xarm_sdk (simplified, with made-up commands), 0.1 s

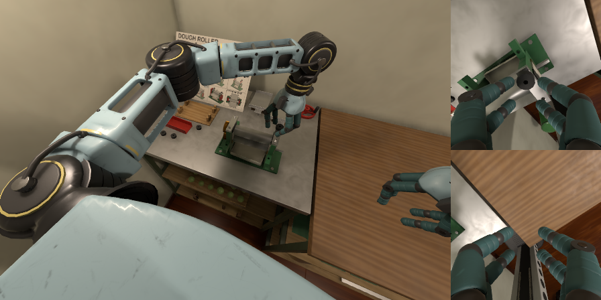R 371 -266 214, 0 0 -100, -51 -86 0, 32, tips 19 -24 131, 19 24 131, -19 24 131, -19 -25 131. L 501 46 180, -11 5 -99, -46 -89 1, 30, tips 19 23 131, 19 -23 131, -19 -23 131, -19 23 131. Base. Head 29 56. Camera 116 32 556, 49 27 -83, 48 -88 0
right.set_servo_cartesian([370.6, -266.0, 214.2, -179.9, -0.2, -30.5])
right.set_gripper_position(247)
right.move_thumb(18.6, -24.3, 130.7)
right.move_index(18.6, 24.3, 130.9)
right.move_middle(-18.6, 24.1, 131.0)
right.move_ring(-18.6, -24.7, 131.4)
left.set_servo_cartesian([501.4, 45.7, 180.3, 179.7, 6.7, -27.6])
left.set_gripper_position(230)
left.move_thumb(18.8, 23.3, 130.9)
left.move_index(18.6, -23.2, 131.1)
left.move_middle(-18.6, -22.5, 131.0)
left.move_ring(-18.6, 22.9, 131.0)
base.move(0.0, 0.0, 0.0)
head.move(28.5, 56.1)

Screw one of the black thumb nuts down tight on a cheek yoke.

right.set_servo_cartesian([370.6, -265.8, 214.3, -180.0, -0.2, -30.5])
right.set_gripper_position(244)
right.move_thumb(18.6, -24.9, 130.6)
right.move_index(18.6, 24.1, 130.9)
right.move_middle(-18.6, 24.7, 130.5)
right.move_ring(-18.6, -25.3, 130.6)
left.set_servo_cartesian([499.4, 34.7, 180.2, 179.7, 6.8, 12.1])
left.set_gripper_position(232)
left.move_thumb(18.8, 23.7, 130.9)
left.move_index(18.6, -23.3, 131.1)
left.move_middle(-18.6, -22.1, 131.0)
left.move_ring(-18.6, 22.1, 131.0)
